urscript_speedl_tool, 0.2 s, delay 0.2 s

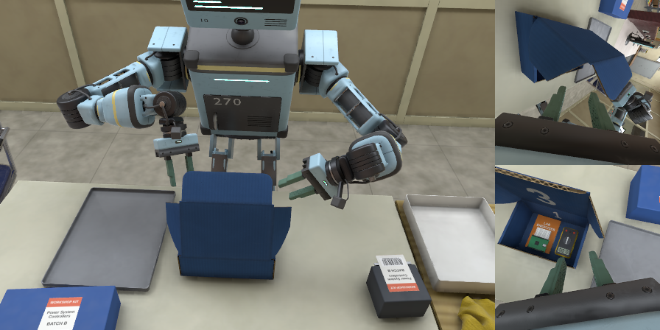R -170 713 833, 14 85 -50, -89 -11 -44, 40. L 113 677 761, -78 59 20, -60 -80 3, 40. Base. Camera 934, 1 62 79, 100 -1 0

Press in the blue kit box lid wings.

speedl(in_tool([0.011, 0.029, -0.003, 0.00, 0.05, -0.05]), a=5) # right
rq_move(163) # right
speedl(in_tool([-0.009, -0.014, 0.009, 0.74, 0.31, 0.74]), a=5) # left
rq_move(163) # left
set_base([0.000, 0.000, 0.00])
